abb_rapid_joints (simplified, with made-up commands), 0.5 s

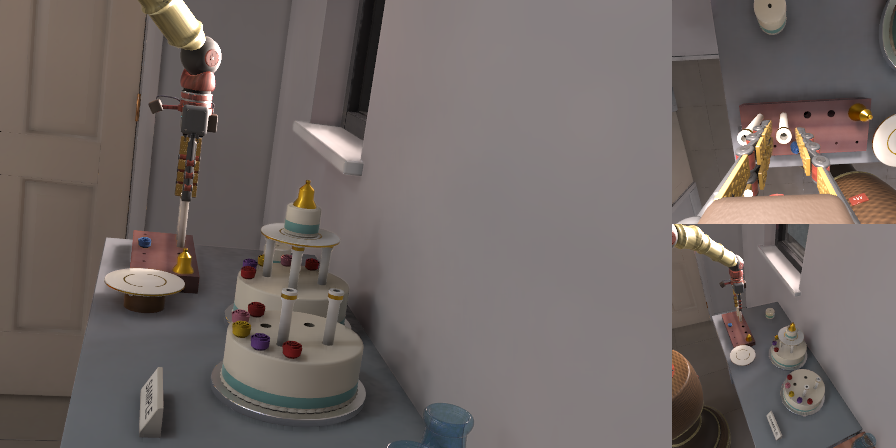R joints -10 17 25 90 0 48 33, 607 103 160, 0 -1 -100, -38 -92 0, 34. Torso joints 248. Base. Camera -105 -1398 509, 58 78 -22, 81 -56 15
MoveAbsJ [-10.2,16.7,24.7,90.1,-0.3,48.2,32.9], v10, fine, tool0;
g_MoveTo 33.9;
Set_torso [248.3];
Set_base [0.0,0.0,0.0];

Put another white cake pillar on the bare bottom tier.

MoveAbsJ [-10.2,18.0,23.2,91.5,-0.4,47.0,32.9], v20, fine, tool0;
Set_base [0.0,-0.1,0.0];
